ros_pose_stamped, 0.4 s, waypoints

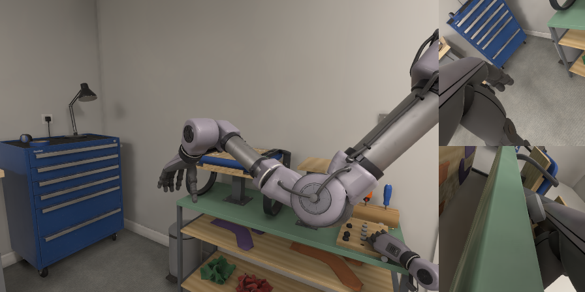R 267 -295 736, 47 -88 -12, 86 42 29, 8, tips 16 30 108, 22 62 110, 5 44 74, -11 40 66, -27 38 59. L 592 425 997, 0 0 -100, -100 0 0, 96, tips 15 12 123, 26 -105 124, 5 -106 125, -16 -106 122, -40 -102 103. Base. Camera -12 780 1263, 77 -62 -17, -63 -78 2
right_pose: {position: {x: 0.2673, y: -0.2945, z: 0.7357}, orientation: {x: 0.477, y: 0.576, z: -0.253, w: 0.614}}
right_gripper: {position: 0.0080}
right_thumb: {thumb_x: 0.0157, thumb_y: 0.0296, thumb_z: 0.1084}
right_index: {index_x: 0.0222, index_y: 0.0618, index_z: 0.1098}
right_middle: {middle_x: 0.0050, middle_y: 0.0436, middle_z: 0.0742}
right_ring: {ring_x: -0.0113, ring_y: 0.0400, ring_z: 0.0660}
right_little: {little_x: -0.0271, little_y: 0.0378, little_z: 0.0594}
left_pose: {position: {x: 0.5920, y: 0.4246, z: 0.9967}, orientation: {x: -0.707, y: 0.707, z: 0.000, w: 0.000}}
left_gripper: {position: 0.0960}
left_thumb: {thumb_x: 0.0150, thumb_y: 0.0120, thumb_z: 0.1231}
left_index: {index_x: 0.0259, index_y: -0.1054, index_z: 0.1244}
left_middle: {middle_x: 0.0050, middle_y: -0.1062, middle_z: 0.1253}
left_ring: {ring_x: -0.0161, ring_y: -0.1064, ring_z: 0.1217}
left_little: {little_x: -0.0397, little_y: -0.1020, little_z: 0.1032}
base: {forward: 0.0000, left: 0.0000, turn_left: 0.000}

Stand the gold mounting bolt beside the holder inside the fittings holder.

right_pose: {position: {x: 0.2689, y: -0.2966, z: 0.7345}, orientation: {x: 0.494, y: 0.593, z: -0.243, w: 0.587}}
right_gripper: {position: 0.0128}
right_thumb: {thumb_x: 0.0157, thumb_y: 0.0267, thumb_z: 0.1084}
right_index: {index_x: 0.0222, index_y: 0.0648, index_z: 0.1098}
right_middle: {middle_x: 0.0050, middle_y: 0.0436, middle_z: 0.0743}
right_ring: {ring_x: -0.0113, ring_y: 0.0400, ring_z: 0.0656}
right_little: {little_x: -0.0273, little_y: 0.0378, little_z: 0.0588}
left_pose: {position: {x: 0.5922, y: 0.4248, z: 0.9968}, orientation: {x: -0.707, y: 0.707, z: 0.000, w: 0.000}}
